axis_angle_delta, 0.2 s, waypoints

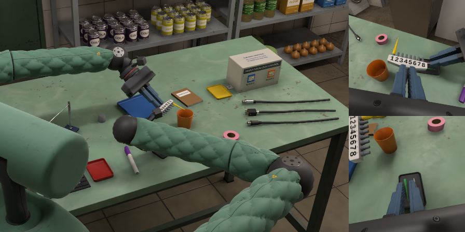R 808 77 48, 75 -19 -63, -24 -97 -1, 10. L 894 140 128, -5 -82 -57, -93 24 -26, 6. Camera -456 -527 1128, 75 34 -57, 44 -90 5

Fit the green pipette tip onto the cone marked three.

right position: 1.7 -0.2 -1.6
left position: 0.0 -0.1 0.0; rotation: -0.81 0.06 -0.58 0.1; gripper: 0.0
